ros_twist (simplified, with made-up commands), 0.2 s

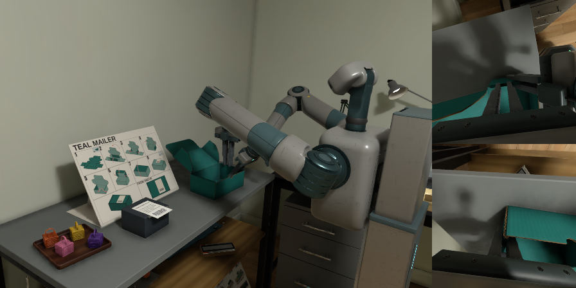R 600 -106 811, 59 1 -81, -3 100 0, 10. L 625 -102 873, 1 -5 -100, -100 -3 0, 18. Camera -250 1096 1369, 60 -75 -27, -77 -63 5

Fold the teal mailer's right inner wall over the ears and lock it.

right_twist: {linear: {x: -0.001, y: 0.001, z: -0.009}, angular: {x: 0.00, y: 0.00, z: 0.00}}
right_gripper: {position: 0.009}
left_twist: {linear: {x: -0.001, y: 0.003, z: -0.038}, angular: {x: 0.00, y: 0.00, z: 0.00}}
left_gripper: {position: 0.018}
